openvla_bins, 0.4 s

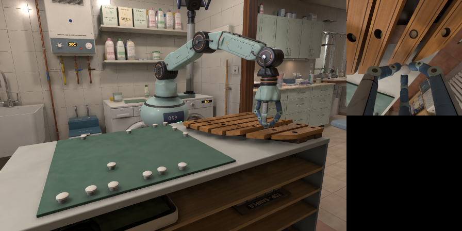R 371 30 790, 3 98 19, 44 16 -89, 20, tips 0 -17 146, 17 10 146, -16 9 145. Base. Camera 294, -3 -98 -21

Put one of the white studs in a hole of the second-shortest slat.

171 130 161 131 128 129 10 128 128 128 128 128 128 128 128 128 128 128 128
